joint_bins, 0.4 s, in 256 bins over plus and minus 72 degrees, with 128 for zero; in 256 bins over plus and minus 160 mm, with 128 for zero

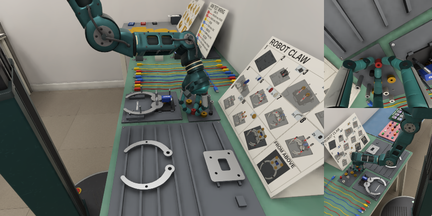R joints 13 11 73 -40 -76 -97, 428 -154 18, 0 0 -100, -1 100 0, 22, tips 0 -19 153, 17 10 152, -17 10 152. Torso joints 811. Base. Camera 17 -581 446, 43 69 -58, 84 -54 -2

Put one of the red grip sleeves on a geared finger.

128 128 128 128 128 128 14 128 132 128 125 126 128 131 127 128 128 128 128 128
